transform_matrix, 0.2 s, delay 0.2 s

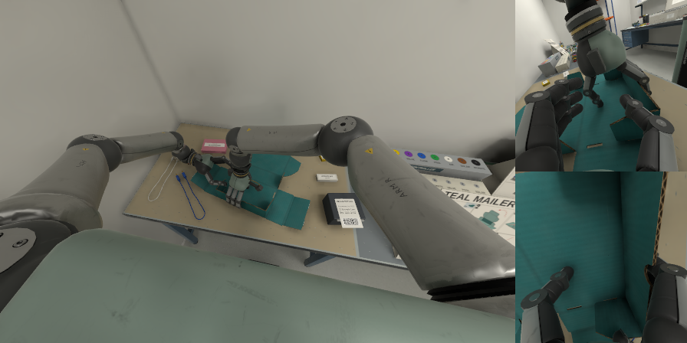R 436 149 27, -13 4 -99, -94 30 14, 86, tips 0 -52 145, 23 51 147, 0 52 146, -23 54 146. L 482 214 92, -24 -96 -14, -90 28 -34, 56, tips 0 38 145, 23 -36 147, 0 -36 147, -23 -36 147. Base. Head 11 56. Camera 120 16 703, 55 11 -83, 19 -98 0
right matrix: -0.306 -0.943 -0.131 0.436 -0.952 0.304 0.037 0.149 0.005 0.136 -0.991 0.027; gripper: 0.086; thumb: 0.000 -0.052 0.145; index: 0.023 0.051 0.147; middle: 0.000 0.052 0.146; ring: -0.023 0.054 0.146
left matrix: -0.369 -0.898 -0.241 0.482 -0.042 0.275 -0.961 0.214 0.928 -0.345 -0.139 0.092; gripper: 0.056; thumb: 0.000 0.038 0.145; index: 0.023 -0.036 0.147; middle: 0.000 -0.036 0.147; ring: -0.023 -0.036 0.147
base: 0.000 0.000 0.000
head: 0.193 0.977

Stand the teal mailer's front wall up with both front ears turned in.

right matrix: -0.307 -0.942 -0.133 0.438 -0.952 0.305 0.036 0.149 0.006 0.138 -0.990 0.015; index: 0.023 0.050 0.147; middle: 0.000 0.050 0.147; ring: -0.023 0.048 0.147
left matrix: -0.291 -0.933 -0.213 0.507 -0.081 0.246 -0.966 0.207 0.953 -0.264 -0.147 0.115; gripper: 0.058; thumb: 0.000 0.038 0.144
